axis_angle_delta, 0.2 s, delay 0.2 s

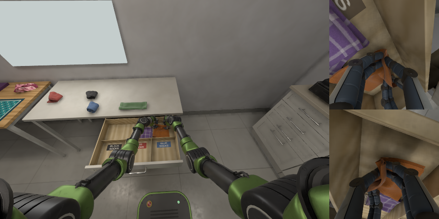R 686 -42 705, 9 16 -98, -91 -39 -15, 0, tips 0 -9 147, 12 8 148, -12 6 148. L 710 44 705, 23 -29 -93, 76 -54 36, 0, tips 0 7 147, 12 -9 146, -12 -8 148. Base. Head -3 49. Camera 113 -4 1606, 66 -3 -75, -5 -100 0

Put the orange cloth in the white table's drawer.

right position: 0.3 -0.1 -0.3; rotation: 0.41 -0.78 0.46 3.2; gripper: 0.0; thumb: 0.0 0.3 -0.4; index: 0.0 -0.1 -0.3; middle: 0.0 -0.1 -0.3
left position: 0.1 0.0 -0.3; rotation: -0.50 -0.87 0.01 2.2; thumb: 0.0 -0.2 -0.4; index: 0.0 0.1 -0.2; middle: 0.0 0.2 -0.3
base: 0.0 0.0 0.0
head: -0.1 0.1
